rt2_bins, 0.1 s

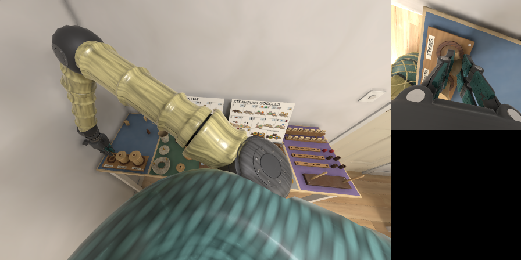R 802 -17 75, -4 6 -100, 56 -83 -7, 17. Base. Camera 97 -58 849, 38 -47 -79, -78 -63 0

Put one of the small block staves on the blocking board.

0 128 128 126 128 128 128 229 128 128 128
